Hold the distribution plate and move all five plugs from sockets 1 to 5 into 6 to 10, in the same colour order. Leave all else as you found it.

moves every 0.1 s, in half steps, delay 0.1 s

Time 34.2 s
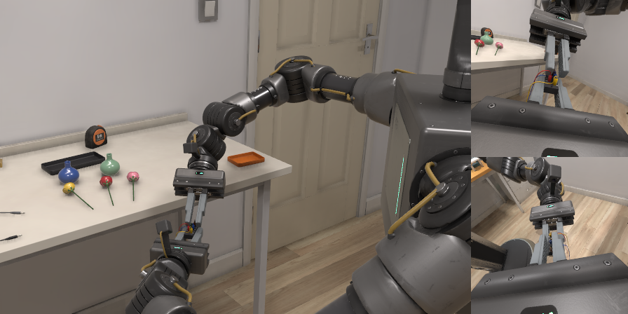C520 R479635500491553416401500510012e540574587 L479642506519500598598500481020e502637385

R498474496513504499500
R495476497516506498500
R490484493518506498500
R487496491518508498500
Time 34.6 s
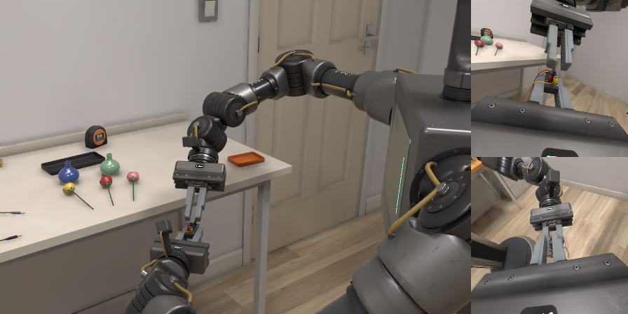C520 R479630499489561421401500514012e539568586 L479641506519500598598500481020e502637385

R488506492518506498500
R492512495517506496500
R497514498511504498500
R500516500
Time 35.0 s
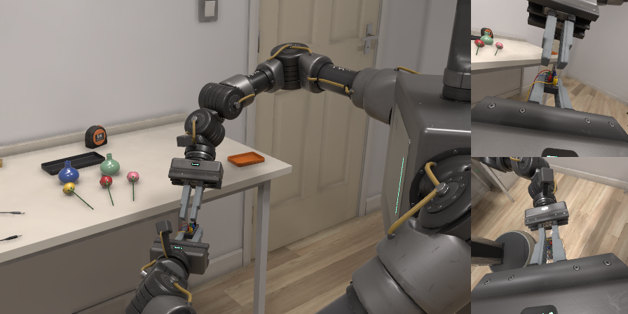C520 R477632498487570430402500518012e535565583 L479641506519500598598500481020e502637385

R500514500
R500514500
R501510498
R503506499
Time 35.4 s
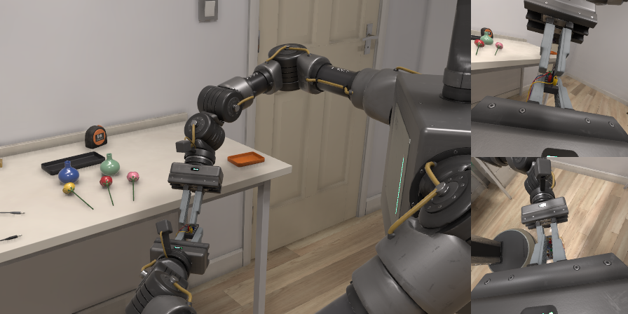C520 R476634498487570430402500519012e535566583 L479642506519500598598500481020e502637385

hold
hold
R503502499502500501488
hold
